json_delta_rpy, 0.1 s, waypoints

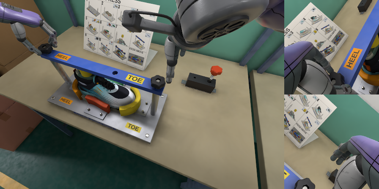R 426 -75 260, 6 -1 -100, 98 -20 6, 81, tips 15 -1 124, 21 95 125, 4 95 125, -13 95 121. L 565 342 218, 0 0 -100, -55 83 0, 35, tips 35 -23 123, 17 -77 126, 3 -70 124, -13 -69 122. Base. Head 0 54. Camera 163 1 492, 58 0 -81, 0 -100 0

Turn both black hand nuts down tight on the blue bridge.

{"right": {"position": {"x": 28.8, "y": -42.5, "z": -10.7}, "rotation": {"roll": -0.6, "pitch": -3.7, "yaw": -1.9}, "thumb": {"thumb_x": 0.1, "thumb_y": 0.1, "thumb_z": 0.0}, "index": {"index_x": -0.1, "index_y": 0.2, "index_z": 0.0}, "middle": {"middle_x": 0.0, "middle_y": 0.2, "middle_z": 0.0}, "ring": {"ring_x": 0.0, "ring_y": 0.2, "ring_z": 0.0}}, "left": {"position": {"x": 0.6, "y": 0.9, "z": 15.3}, "rotation": {"roll": 0.3, "pitch": 0.2, "yaw": -0.1}, "grip": 0.60, "thumb": {"thumb_x": -14.1, "thumb_y": 12.0, "thumb_z": 2.2}, "index": {"index_x": 3.1, "index_y": -7.3, "index_z": 0.0}, "middle": {"middle_x": 1.1, "middle_y": -14.4, "middle_z": 1.1}, "ring": {"ring_x": 0.0, "ring_y": -12.0, "ring_z": 0.0}}, "base": {"forward": 0.1, "left": -0.1, "turn_left": 0.0}, "head": {"pan": 0.5, "tilt": -0.3}}
